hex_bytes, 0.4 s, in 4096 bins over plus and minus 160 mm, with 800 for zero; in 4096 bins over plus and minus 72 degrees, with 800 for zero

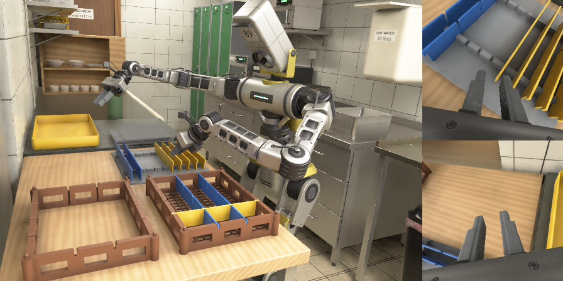R -438 269 1389, -50 64 -58, -76 0 65, 20. L -102 393 1183, -55 68 49, 67 0 74, 20. Base. Camera 497, 2 28 96, 100 -6 0

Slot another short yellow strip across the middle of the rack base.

800800800800800800D07A6898CAB06B37FD92DD0D800800800
